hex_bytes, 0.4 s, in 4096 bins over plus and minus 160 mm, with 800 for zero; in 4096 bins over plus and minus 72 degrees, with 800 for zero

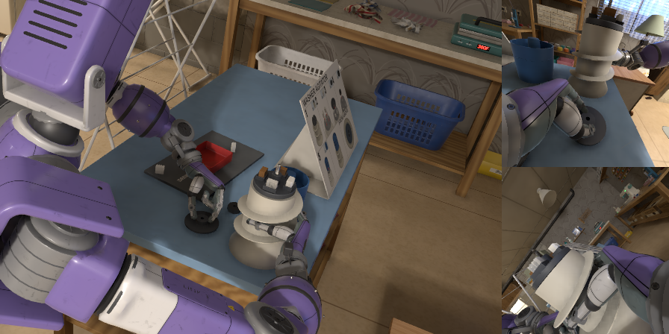R 173 691 950, -61 2 79, 79 -10 61, 96, tips 15 -15 122, 21 105 124, 4 101 127, -12 118 116. L 19 785 1022, -4 71 -71, -100 0 6, 16, tips 15 -25 124, 15 -65 125, 7 -45 63, -10 -43 56. Base. Camera 807, 9 52 85, 98 -17 0

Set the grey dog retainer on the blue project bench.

80080080080080080013F8008008008008008008008008008008008007EA801810800800800FC97F486E8247F279182780080E80D80080080B800800800
